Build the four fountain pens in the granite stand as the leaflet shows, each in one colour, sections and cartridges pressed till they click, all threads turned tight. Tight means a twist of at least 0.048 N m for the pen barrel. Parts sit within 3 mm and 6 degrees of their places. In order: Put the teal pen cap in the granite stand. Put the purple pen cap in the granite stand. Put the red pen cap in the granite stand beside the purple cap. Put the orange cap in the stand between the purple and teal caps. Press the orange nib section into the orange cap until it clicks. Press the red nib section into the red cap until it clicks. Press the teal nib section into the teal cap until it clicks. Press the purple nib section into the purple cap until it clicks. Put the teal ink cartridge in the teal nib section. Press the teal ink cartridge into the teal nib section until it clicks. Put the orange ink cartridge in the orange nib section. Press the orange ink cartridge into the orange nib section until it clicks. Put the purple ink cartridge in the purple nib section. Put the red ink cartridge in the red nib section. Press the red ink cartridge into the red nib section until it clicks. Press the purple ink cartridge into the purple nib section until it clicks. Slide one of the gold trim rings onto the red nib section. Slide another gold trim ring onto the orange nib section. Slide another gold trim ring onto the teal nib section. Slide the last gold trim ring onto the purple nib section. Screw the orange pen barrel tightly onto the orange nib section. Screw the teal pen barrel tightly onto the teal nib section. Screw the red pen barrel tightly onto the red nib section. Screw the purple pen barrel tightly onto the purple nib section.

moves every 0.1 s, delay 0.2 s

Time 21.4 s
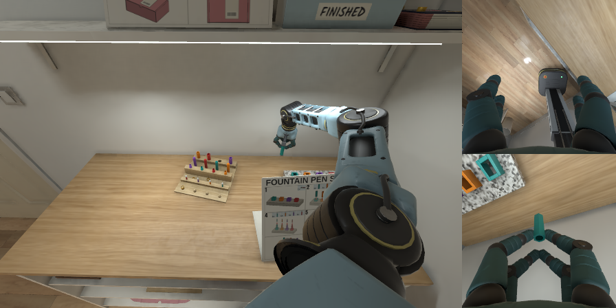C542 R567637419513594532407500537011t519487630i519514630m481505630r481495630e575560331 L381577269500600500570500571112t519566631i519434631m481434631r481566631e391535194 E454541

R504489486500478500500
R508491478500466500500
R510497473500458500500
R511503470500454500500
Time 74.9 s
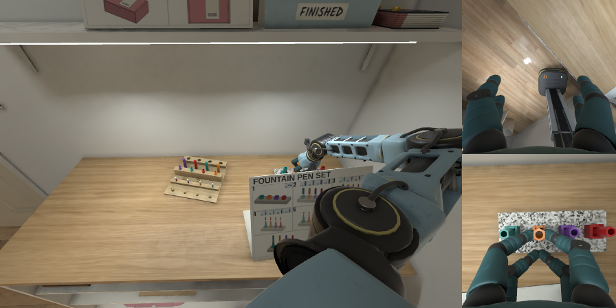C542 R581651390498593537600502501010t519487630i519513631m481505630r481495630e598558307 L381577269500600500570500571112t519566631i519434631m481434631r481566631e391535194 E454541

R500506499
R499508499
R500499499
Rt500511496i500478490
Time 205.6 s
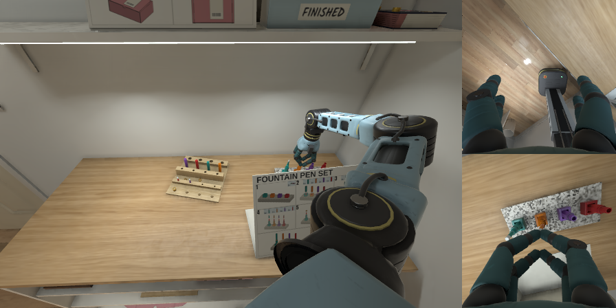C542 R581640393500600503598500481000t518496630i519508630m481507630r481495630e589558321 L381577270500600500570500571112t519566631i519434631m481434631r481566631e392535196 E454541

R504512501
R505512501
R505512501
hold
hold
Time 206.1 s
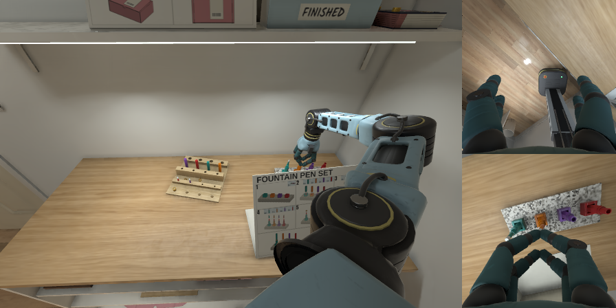C542 R582640394500600503598500481000t518496630i519508630m481507630r481495630e589558322 L382577270500600500570500571112t519566631i519434631m481434631r481566631e392535196 E454541

hold
hold
R502496500i500490497
R499483499t500500499i500495498m500498498r500502498
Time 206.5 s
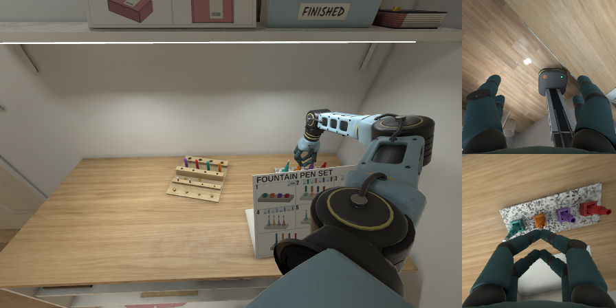C542 R582641393500600502598500481000t518497630i519508630m481507630r481495630e588558321 L381577270500600500570500571112t519566631i519434631m481434631r481566631e392535196 E454541

R490471498498498500500t500492500i500503500m500504500r500494500
R476465496500497500500t500488501i500509500m500509501r500489501
R457475492501494500500t500489501
R442491491502492500500
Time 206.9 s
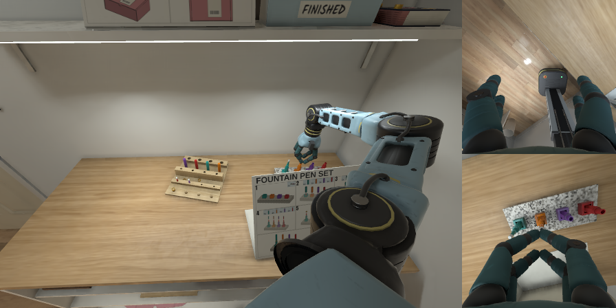C542 R578633392500600501598500482003t519491630i519510631m481510630r481491630e589557318 L381576269500600500570500571112t519566631i519434631m481434631r481566631e391535194 E454541

R433505491502490500500
R430511492502490500500
R429512491503490500500
R429511490503490501500
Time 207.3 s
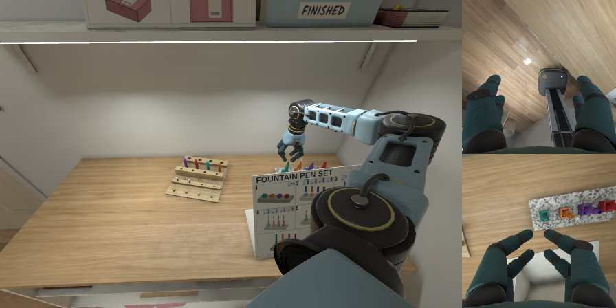C542 R557632390501600503600499493016t519484631i519516631m481516631r481484631e588557321 L381576269500600500570500571112t519566631i519434631m481434631r481566631e391535195 E454541

R430511490503490501500
R430511490503490501500
R429511491503490501500e468509523
R429511491503490501500e464508523
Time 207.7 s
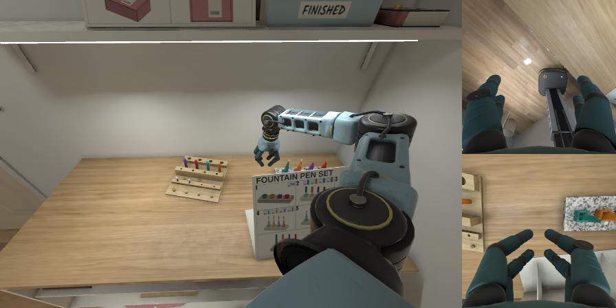C542 R533637387500600507600499505016t519484631i519516631m481516631r481484631e580560327 L381576269500600500570500571112t519566631i519434631m481434631r481566631e391535194 E454541

R430511492503490501500e460507522
R430511491503490501500
R430511491503490501500
R430511491503490501500
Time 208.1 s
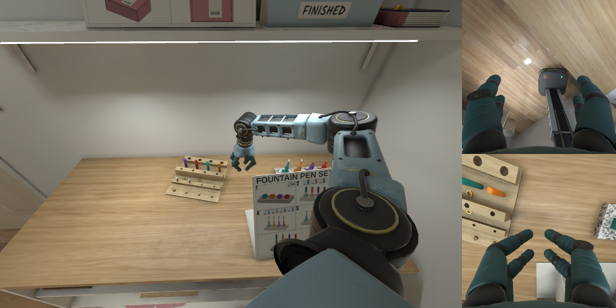C542 R508641385499600510599500517016t519484631i519516631m481516631r481484631e567563335 L382577269500600500570500571112t519566631i519434631m481434631r481566631e391535194 E454541

R430511491503490501500
R430511491503490501500
R430512491503490501500
R431512491503490502500
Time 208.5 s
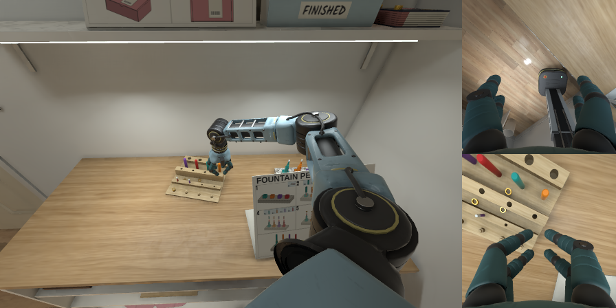C542 R484645383497599512596500529016t519484631i519516631m481516631r481484631e549567340 L382576269500600500570500571112t519566631i519434631m481434631r481566631e392535194 E454541

R435515492503490502500
R442518493503491502500
R460523495
R479526496502497501500
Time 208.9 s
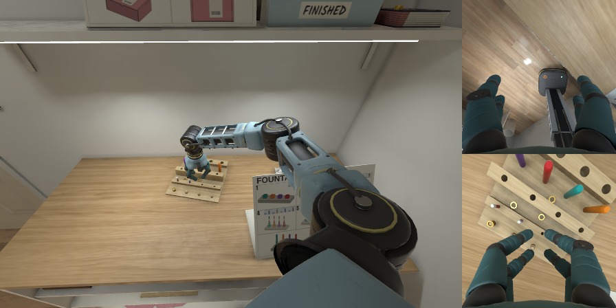C542 R461650380494599515592500540016t519484631i519516631m481516631r481484631e529572339 L382577269500600500570500571112t519566631i519434631m481434631r481566631e392535194 E454541

R494520498
hold
hold
hold
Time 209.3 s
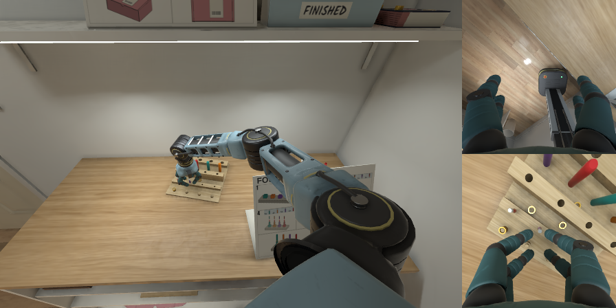C542 R455658380493598516591500542016t519484631i519516631m481516631r481484631e522576336 L382577269500600500570500571112t519566631i519434631m481434631r481566631e392535194 E454541

hold
hold
hold
hold
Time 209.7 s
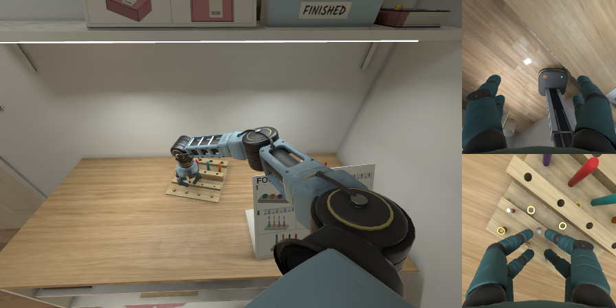C542 R455658380493598516591500542016t519484631i519516631m481516631r481484631e522576336 L382577269500600500570500571112t519566631i519434631m481434631r481566631e392535194 E454541

R502499500
hold
hold
hold
R501509498
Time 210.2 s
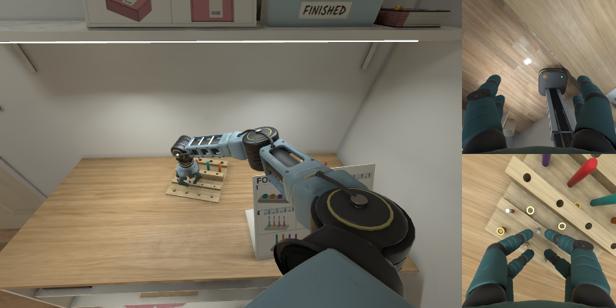C542 R455658380493598516591500542016t519484631i519516631m481516631r481484631e523576336 L382577269500600500570500571112t519566631i519434631m481434631r481566631e392535194 E454541

R501517498t500506500i500496500m500495500r500505500
R501517498
Ri500496500m500494500r500505500
Rt500506500i500496500m500494500r500505500
Rt500506500i500496500m500494500r500505500
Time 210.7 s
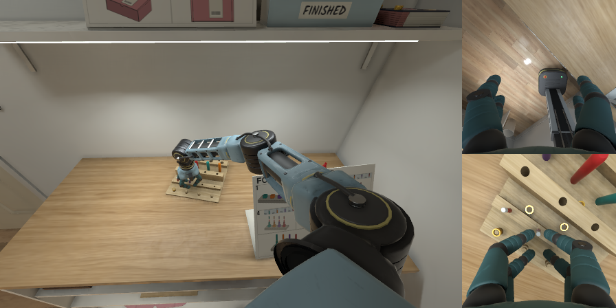C542 R455663380493598516591500542008t519489631i519513631m481512631r481488631e521579335 L382577269500600500570500571112t519566631i519434631m481434631r481566631e392535194 E454541

R501499499t500506500i500496500m500494500r500505500
Rt500500499i500501500r500505500
Rt500506497i500492497m500493497r500507497
Rt500511494i500484492m500486492r500514492
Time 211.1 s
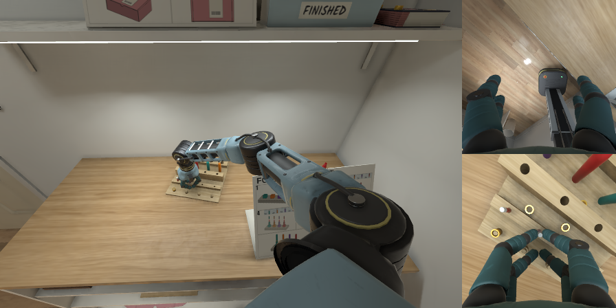C542 R455663380493598516591500542004t518492632i519512632m481507632r481492632e521579335 L382577269500600500570500571112t519566631i519434631m481434631r481566631e392535194 E454541

Rt500515492i500477488m500480487r500519488
Rt500514493m500481489
hold
Rr500518490
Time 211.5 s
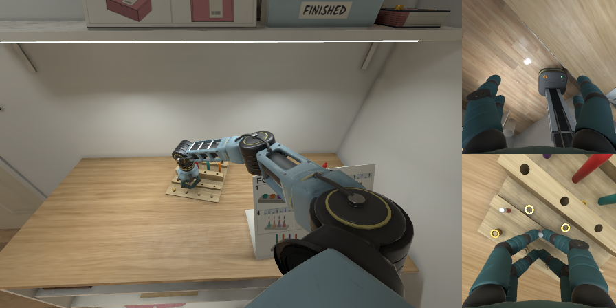C542 R455663380493598516591500542001t519494630i519511631m481505630r481494630e521579335 L382577269500600500570500571112t519566631i519434631m481434631r481566631e392535194 E454541

hold
hold
R501486499
R503472499
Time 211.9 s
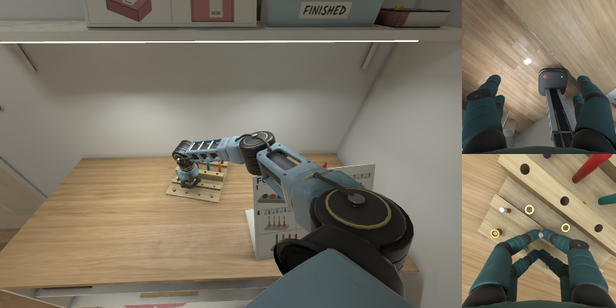C542 R455663380493598516591500542001t519494630i519511631m481505630r481494630e521579335 L382577269500600500570500571112t519566631i519434631m481434631r481566631e392535194 E454541

R511460500
R522456501500501500500
R539462503500502500500
R554471504499503500500
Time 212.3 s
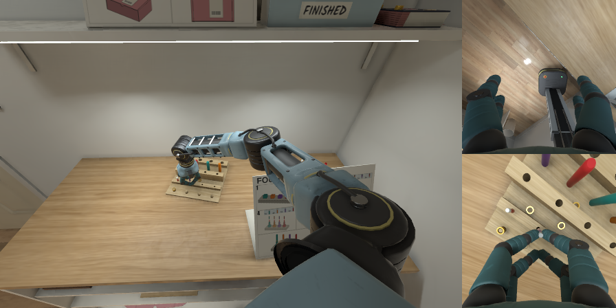C542 R457654380493598516591500542001t518494630i519511631m481505630r481494630e528573338 L382577269500600500570500571112t519566631i519434631m481434631r481566631e392535194 E454541

R566481505499503500500e559483503
R571486505499503500500
R573489505499503499500
R573489505499503499500
